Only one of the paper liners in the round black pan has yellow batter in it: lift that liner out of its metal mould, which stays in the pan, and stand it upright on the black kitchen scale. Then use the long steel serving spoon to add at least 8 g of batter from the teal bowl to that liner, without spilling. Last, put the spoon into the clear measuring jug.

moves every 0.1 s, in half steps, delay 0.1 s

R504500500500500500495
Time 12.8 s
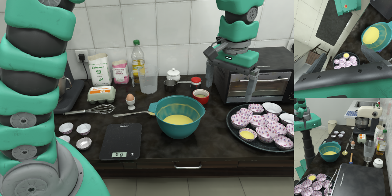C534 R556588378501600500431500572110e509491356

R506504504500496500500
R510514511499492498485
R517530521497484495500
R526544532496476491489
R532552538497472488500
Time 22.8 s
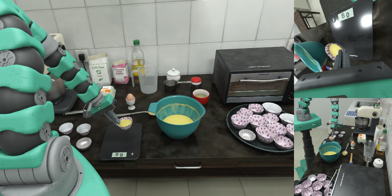C534 R460651422549587498413549505002e403540412

R487514500
hold
R503500501
hold
R503498501
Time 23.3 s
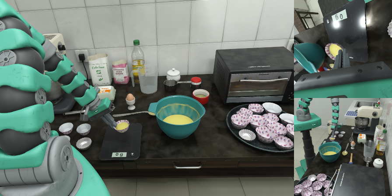C534 R458654422548588498413548505002e400544412

hold
hold
R503496501
hold
hold
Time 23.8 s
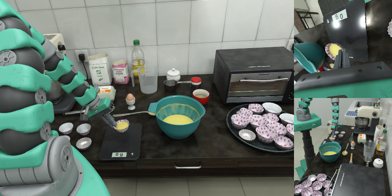C534 R457654422548588498413548505002e400543412

hold
R500508500
R496518502
R495526503
R494530501
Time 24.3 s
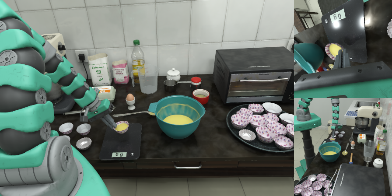C534 R457656422549587498413549505002e399545413

R496528497
R499520498
R502514499
R502512499
hold
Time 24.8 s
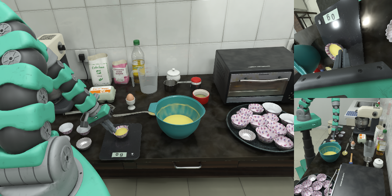C534 R455663422548587498413548505002e398552415

R504500498500500500517
hold
hold
hold
hold
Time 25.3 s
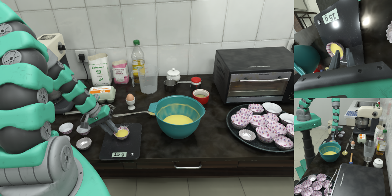C534 R455664422548587498413549505019e398553415

R503500501
hold
hold
hold
R500484500
